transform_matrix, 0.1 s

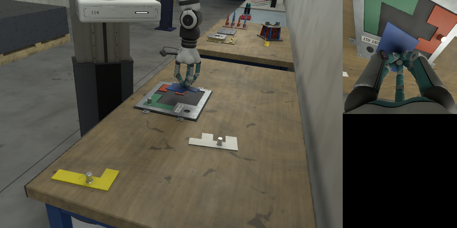R 336 274 87, 1 -1 -100, -27 96 -1, 10, tips 0 -14 146, 12 -4 146, 7 10 146, -8 10 146, -13 -4 146. Base. Camera 1318 -177 519, -81 33 -48, 35 94 6
matrix: -0.962 -0.273 0.006 0.336 -0.273 0.962 -0.010 0.274 -0.003 -0.011 -1.000 0.087; gripper: 0.010; thumb: 0.000 -0.014 0.146; index: 0.012 -0.004 0.146; middle: 0.007 0.010 0.146; ring: -0.008 0.010 0.146; little: -0.013 -0.004 0.146
base: 0.000 0.000 0.000

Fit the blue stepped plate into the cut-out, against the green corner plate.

matrix: -0.911 -0.413 0.007 0.328 -0.413 0.911 -0.018 0.241 0.001 -0.019 -1.000 0.079; gripper: 0.027; thumb: 0.000 0.014 0.126; index: -0.024 0.008 0.114; middle: -0.015 -0.021 0.114; ring: 0.014 -0.020 0.114; little: 0.021 0.006 0.116
